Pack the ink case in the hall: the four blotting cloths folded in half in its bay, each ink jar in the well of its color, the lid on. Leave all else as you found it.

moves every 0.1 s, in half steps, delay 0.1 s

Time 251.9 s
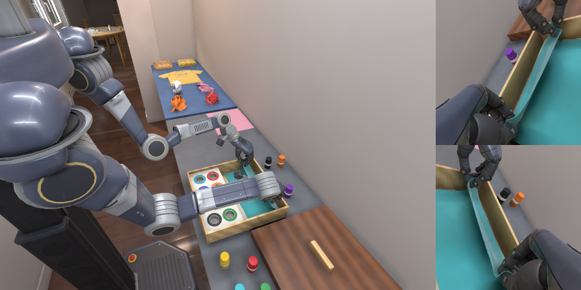C538 R542669368500600500552500585000t512540622i521548625m503547626r487547622l473549609e457624322 L525670419500600500405501531000t516456623i522442626m504447625r487450622l473448609e436619389

R475520492496500503500 L475518492503500506500t501486494i499512495e489504492
R474520490496500503500 L475518492503500506500t501488495i499511496
R474518490495500505500 L474516490501500506500
R473518492495500505500 L475516492501500506500t500486494i498512496
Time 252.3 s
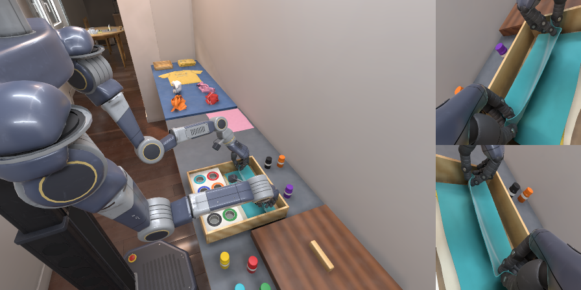C538 R537673366498600497552503585000t512540622i521548625m503547626r487547622l473549609e454625320 L520674417497600501405496531000t517456623i522442626m504447625r487450622l473448609e433620387

R479514493496500503500 L479514493503500504500m501504498l500501500
R485510494496500501500 L483510496503500504500t501484493i498513495m501505498
R492504497 Lt501483493i499514495
R496500499 Lt502482492
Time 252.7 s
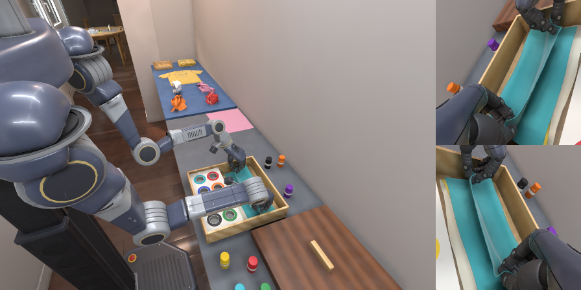C538 R533676365497600494552507585000t512540622i522548625m503547626r487547622l473549609e451626318 L516676416493600503405493531000t516456623i521442626m504447625r487450622l473449609e430622387

L498498500t502481491i499515494m500506497
Lt502480490i499516494r500501500
Lt502479489i499517493
R498502498498500502500 L496500501500500502500t502478489m501507497
R496504499494500503500 L494504499501500506500t502477489i498518493
R496506501491500505500 L492508497503500510500t502477488
